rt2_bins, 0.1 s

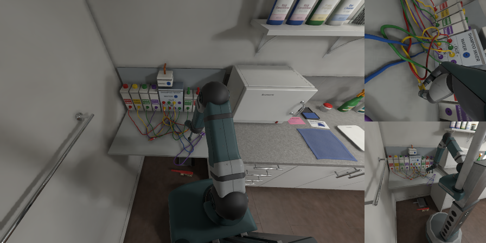R 600 -17 880, 27 -40 -88, 86 52 2, 0, tips 13 38 123, 15 63 125, 7 45 63. Base. Head -10 49. Camera 16 160 1660, 64 -11 -76, -17 -99 0

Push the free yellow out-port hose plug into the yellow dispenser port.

0 130 116 133 124 130 126 255 128 126 129 128 130 129 128 128 128 128 128 128 128 128
